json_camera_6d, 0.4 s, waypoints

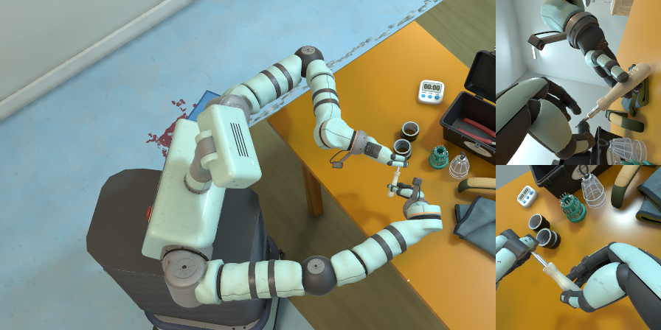R 386 59 1771, -60 -34 72, 76 3 65, 11, tips 13 24 105, 20 47 106, 5 48 105. L 403 -9 1756, 83 18 53, -47 -29 83, 6, tips 15 -26 91, 15 -53 92, 5 -36 60. Camera 2479, -14 -47 -87
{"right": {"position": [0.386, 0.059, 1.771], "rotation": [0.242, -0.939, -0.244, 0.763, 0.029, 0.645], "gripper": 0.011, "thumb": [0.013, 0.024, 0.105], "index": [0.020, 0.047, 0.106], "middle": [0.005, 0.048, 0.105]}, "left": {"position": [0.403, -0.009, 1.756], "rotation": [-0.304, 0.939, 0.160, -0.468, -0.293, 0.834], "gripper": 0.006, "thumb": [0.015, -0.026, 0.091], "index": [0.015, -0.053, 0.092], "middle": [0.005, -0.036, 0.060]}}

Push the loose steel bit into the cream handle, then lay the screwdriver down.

{"right": {"position": [0.386, 0.059, 1.771], "rotation": [0.241, -0.939, -0.244, 0.764, 0.029, 0.645], "gripper": 0.000, "thumb": [0.015, 0.040, 0.100], "index": [0.019, 0.040, 0.103], "middle": [0.005, 0.041, 0.102]}, "left": {"position": [0.404, -0.012, 1.756], "rotation": [-0.304, 0.939, 0.159, -0.468, -0.293, 0.834], "gripper": 0.005, "thumb": [0.015, -0.026, 0.091], "index": [0.015, -0.052, 0.092], "middle": [0.005, -0.037, 0.062]}}
